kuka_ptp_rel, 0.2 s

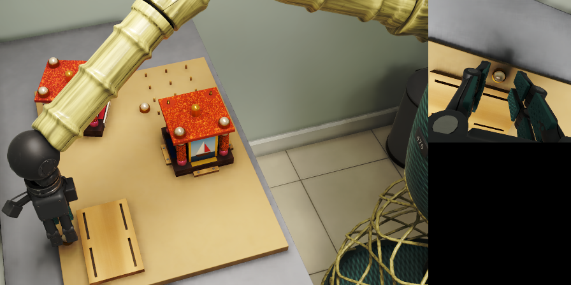R joints 111 4 44 62 -47 -66 28, 928 34 73, 0 0 -100, 21 -98 0, 40. Torso joints 595. Camera 691 693 1077, -7 -64 -76, -99 11 0

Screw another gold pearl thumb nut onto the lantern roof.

PTP_REL {A1 -0.58, A2 -0.17, A3 -0.31, A4 -0.21, A5 -0.05, A6 0.53, A7 -0.07}
